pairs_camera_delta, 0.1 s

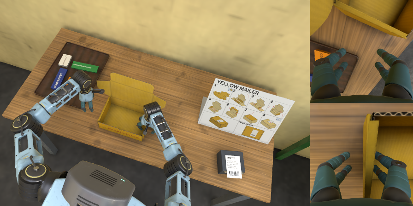R -38 136 1356, -11 47 88, -95 -30 5, 50, tips 19 -33 131, 19 33 131, -19 33 131, -19 -33 131. L -353 -2 1308, -10 47 88, 7 88 -47, 69, tips 18 43 132, 19 -42 131, -19 -43 132, -19 43 131. Base. Camera 2085, 10 -47 -88

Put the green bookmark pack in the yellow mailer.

R: position x=+1 y=-6 z=-9 grip=-1 thumb thumb_x=+0 thumb_y=+0 thumb_z=+0 index index_x=+0 index_y=+0 index_z=+0 middle middle_x=+0 middle_y=-1 middle_z=+0 ring ring_x=+0 ring_y=+0 ring_z=+0 | L: grip=+1 thumb thumb_x=+0 thumb_y=+0 thumb_z=+0 index index_x=+0 index_y=+0 index_z=+0 middle middle_x=+0 middle_y=+0 middle_z=+0 ring ring_x=+0 ring_y=+1 ring_z=+0 | base forward=+0 left=+0 turn_left=+0.0
